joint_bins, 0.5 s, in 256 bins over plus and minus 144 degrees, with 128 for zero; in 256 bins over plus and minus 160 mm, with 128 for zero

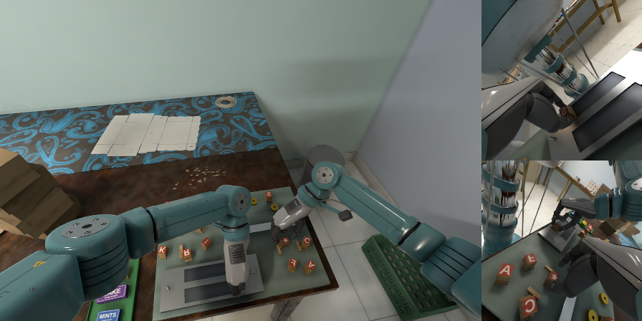R joints 30 33 -36 83 78 -82 -70, 390 -190 808, -14 -1 -99, -8 100 0, 21, tips 15 22 124, 15 72 126, 6 43 75. L joints 61 -7 -95 51 99 -90 -122, 305 -32 797, -8 1 -100, 100 0 -8, 8, tips 15 -32 124, 15 -64 125, 7 -45 62. Torso joints 362. Base. Camera 129 -14 1419, 69 -12 -72, -18 -98 0

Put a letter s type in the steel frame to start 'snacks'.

128 128 128 128 128 128 128 54 128 128 128 128 128 128 128 128 128 127 130 129 133 124 129 132 0 128 128 128 128 128 128 128 128 128 128 128 128 128
